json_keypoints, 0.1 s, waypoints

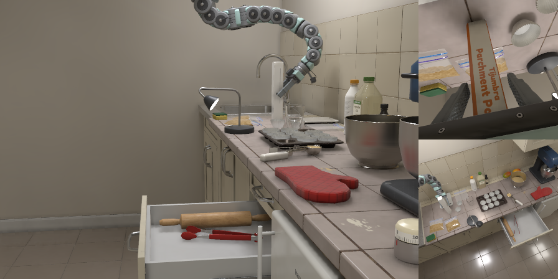R 292 -420 1064, -66 26 -70, -36 -93 0, 70. Base. Camera -1189 -2370 1236, 48 86 -16, 87 -49 -1
{"arm": {"points": [371.0, -451.4, 1148.0, 308.2, -378.2, 1063.6, 275.3, -462.3, 1063.4]}, "base": [0.0, 0.0, 0.000]}

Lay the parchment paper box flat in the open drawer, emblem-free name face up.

{"arm": {"points": [370.3, -451.1, 1149.0, 303.8, -389.8, 1063.6, 280.0, -450.7, 1063.4]}, "base": [0.1, 0.3, 0.000]}
